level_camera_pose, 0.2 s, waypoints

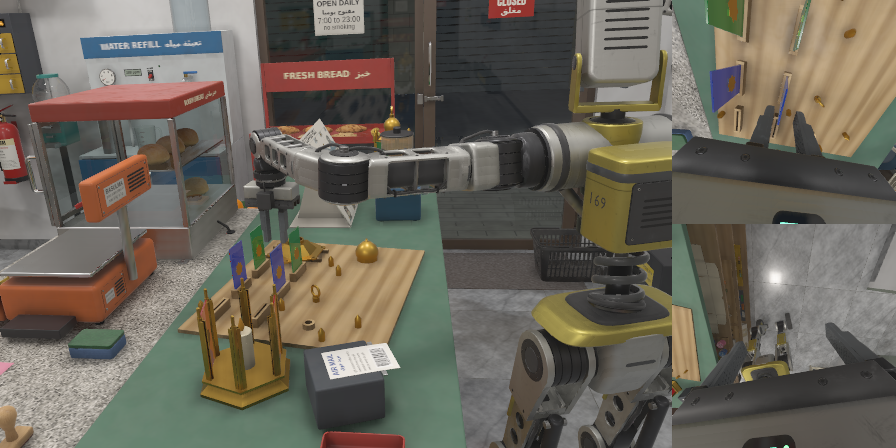R 652 187 1431, 0 100 0, 98 0 18, 110. L -156 446 1163, 0 100 0, 96 0 -29, 28. Base. Camera 603, -2 34 94, 100 5 0
R663547608500600500598500518110 L461611541500600500596500471028 B500500500

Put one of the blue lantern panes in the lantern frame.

L461614541
